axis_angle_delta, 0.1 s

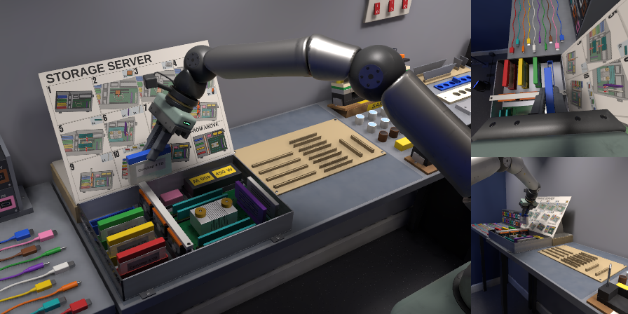R 649 426 173, 0 57 -82, 100 0 0, 15. Camera -227 790 825, 68 -46 -57, -53 -85 4

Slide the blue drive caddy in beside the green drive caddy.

position: 0.1 4.9 -0.1; rotation: 0.65 -0.67 -0.35 0.2; gripper: 0.0
